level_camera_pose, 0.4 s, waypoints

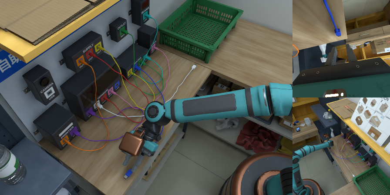R -58 840 351, -48 58 -66, 81 0 -59, 30. Camera 906, 0 78 63, 100 0 0
R485710338452558434581500441030

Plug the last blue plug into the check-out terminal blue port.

R486723338452559435581500441030
